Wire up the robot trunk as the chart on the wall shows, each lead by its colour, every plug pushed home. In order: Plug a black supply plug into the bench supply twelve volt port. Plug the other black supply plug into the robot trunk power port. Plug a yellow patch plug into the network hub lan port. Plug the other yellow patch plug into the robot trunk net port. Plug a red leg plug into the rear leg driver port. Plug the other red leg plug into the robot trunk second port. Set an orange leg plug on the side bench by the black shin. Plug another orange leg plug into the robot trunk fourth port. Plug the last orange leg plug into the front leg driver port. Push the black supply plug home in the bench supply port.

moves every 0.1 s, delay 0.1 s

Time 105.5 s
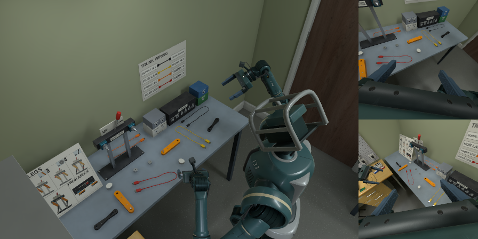C544 R558737545420557483477497597110e641770557 L510790456484565574599509513110e524798354

hold
R500502500 L500502500
R500507500e500507500 L500507500e500507500
R500513500e500513500 L500513500e499514500
R500519500e500519500 L500519500e500519500
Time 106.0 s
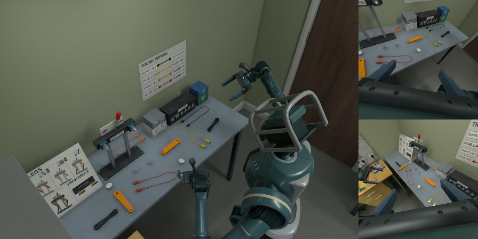C544 R558740545420557483477497597110e641773557 L510794456484565574599508513110e525801354

R500524500e500524499 L500524500e502521498
R500526500e500526498 L500526500e503523498
R500522500e500522499 L500523500e501522499
R500520500e500520500 L500520500e500521500
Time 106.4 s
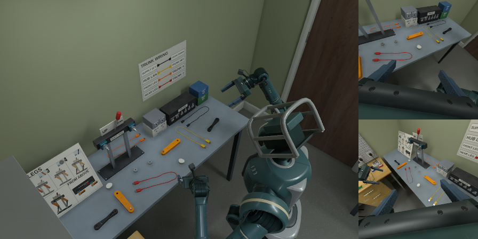C544 R558751545420557483477497597110e641783556 L510804456485565574599508513110e525811353

R500520500e500520500 L500520500e499520500
R500521500e500520500 L500520500e500520500
R500520500e500520500 L500520500e500520500
R500520500e500520500 L500520500e500520500
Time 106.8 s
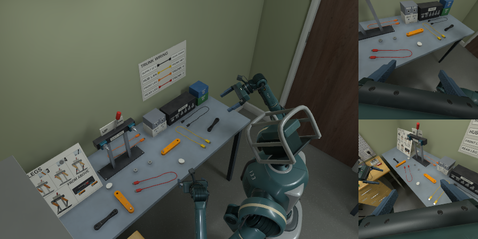C544 R558760545420557483477497597110e641792556 L510813456484565574599509513110e525819353

R500519500e500519500 L500520500e500520500
R500520500e500520500 L500520500e500520500
R500519500e500519500 L500519500e499520501
R500520500e500520500 L500519500e499520501
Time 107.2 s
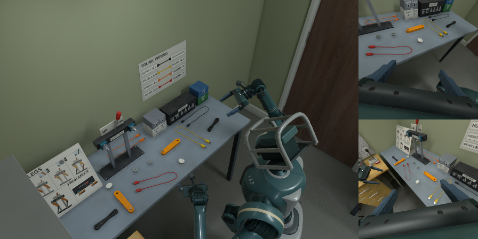C544 R558768545420557483477497597110e641801556 L510822456485565574599508513110e525828353

R500519500e500519501 L500518500e499520501
R500515500e500515502 L500515500e497519502
R500508500e500508502 L500509500e497512502
hold
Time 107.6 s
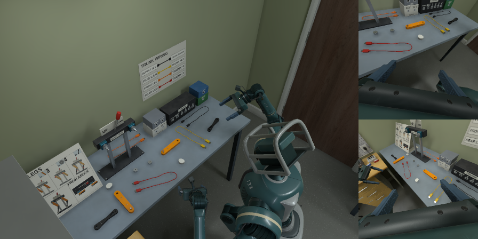C544 R557775545420557483477497597110e641807557 L510828456484565574599508513110e524836354

L500500500
hold
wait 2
B500499500
B500496500
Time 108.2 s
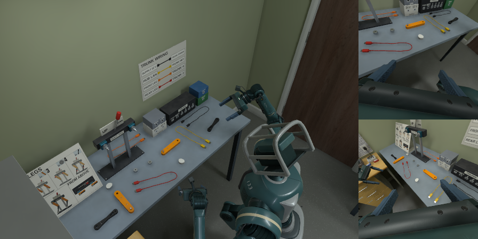C544 R558775545420557483477497597110e641807557 L510828456484565574599509513110e524836354

B501491499
B501486499
B501481498
B502476498
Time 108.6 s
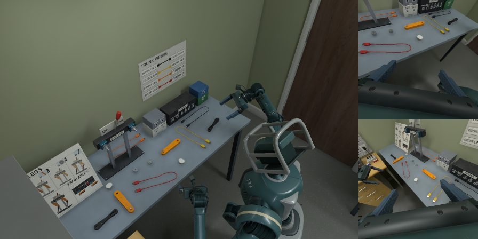C544 R559775550420557483477497597110e643807562 L512828460485565574599508513110e526836360

B502473498
B502470498
B502467497
B502465497
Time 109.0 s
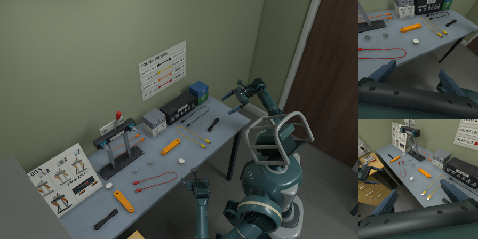C544 R563775562419557484478497598110e648807575 L515828473485565575599508512110e529836373

B502464497
B503463497
B503463497
B503464497
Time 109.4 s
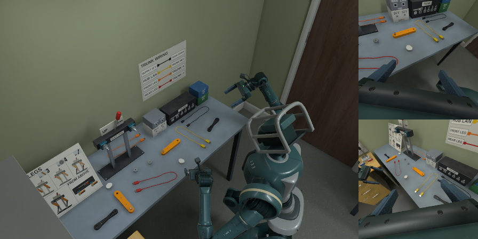C544 R569775578419557484479497598110e654807590 L520828489486565575599509511110e533836389

B502466497
B502468497
B502471498
B502475498
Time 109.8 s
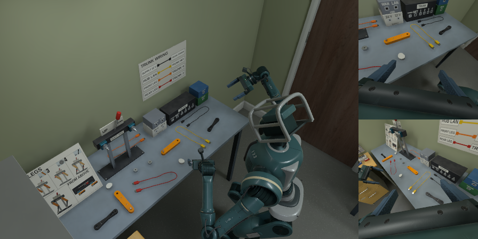C544 R575775592419557485480497598110e659807603 L525828504487565575599509510110e537836403

B501479498
B501483498
R500500500 B501488499
B501493500
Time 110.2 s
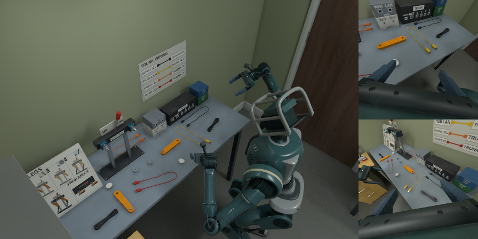C544 R578775601419557486480497598110e662807610 L528828513487565575599509510110e539836411

hold
hold
R494505500500500500488
R488512501500499500470
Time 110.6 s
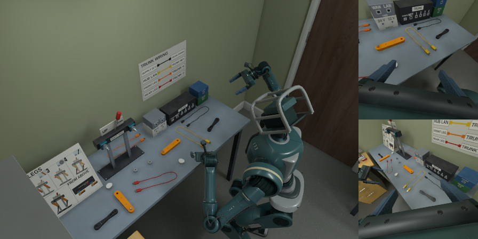C544 R578775602419557486480497598110e662807611 L528828513487565575599509510110e539836411

R480521502500498499500
R473527501500498499466
R467532502500498499500
R464536502499497499474
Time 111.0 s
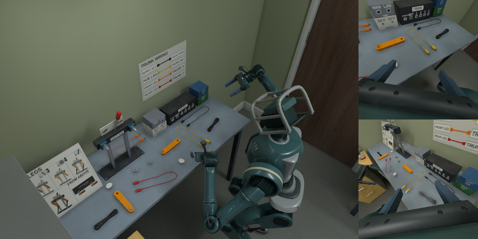C544 R568785602420558483478497597075e662808610 L528828513487565575599509510110e539836411

R463538502
R462537502500498500500
R462537502500497500500
R463537502500497499500e493449511
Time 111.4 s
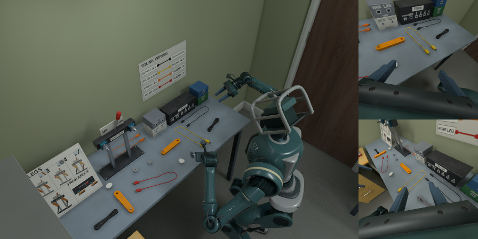C544 R551801603422559480474499597054e661800613 L528828514487565575599509510110e539836411

R468533502499497499500e489422510 Le500500500
R473529504
R472529504500499500500
R469530503500499500500e456463502
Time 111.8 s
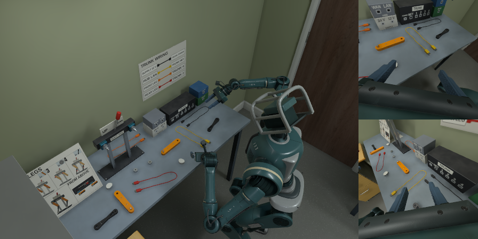C544 R538815604423560476470500595054e652770616 L528828513487565575599509510110e539836411

R468533501500498500500e451482503
R466535500500498500500e451498503
R465537500500498500500
R468536499
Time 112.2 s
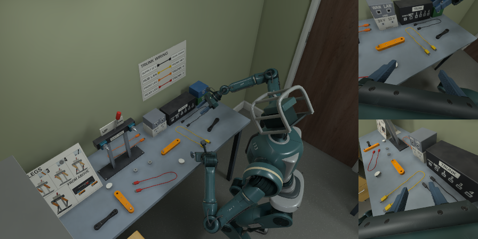C544 R524830605425561474468500595054e631767617 L528828513487565575599509510110e539836412

R474531498500499501500e464514499
R481522497499499501500e472505497
R487513499e479499496
R494506500e488497497
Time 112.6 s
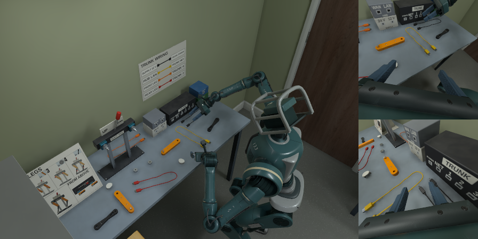C544 R513841604425560472466500594054e619771616 L528828514487565575599509510110e539835411

hold
hold
hold
R494501505e491497497
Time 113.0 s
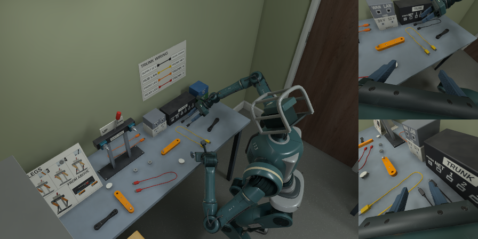C544 R513842604425560473466500594054e618770616 L528828514487565575599509510110e539836411

R488502510500500500503e481495494
R485507512501499499500e471491489
R485512512e462489484
R487514511500500499500e458488479
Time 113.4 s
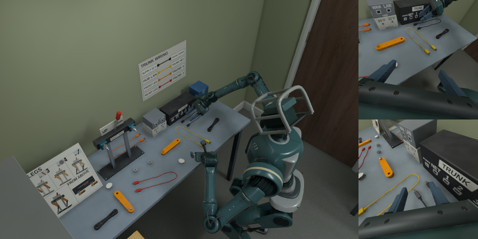C544 R508845608426561472465500594057e606766611 L528828514487565575599509510110e539836411

R490512509e457489475
R492506507500501501500e469492479
R495500504e487496490
Re497499498
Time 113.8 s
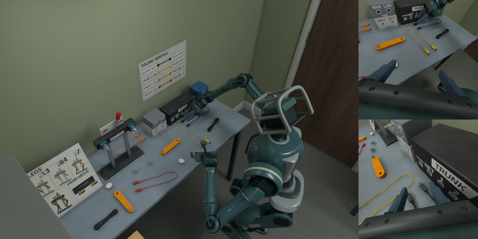C544 R503848612425561472465500594057e593763604 L528828513487565575599508510110e539836411

hold
R500500500
R503498500
R508493500e512495506
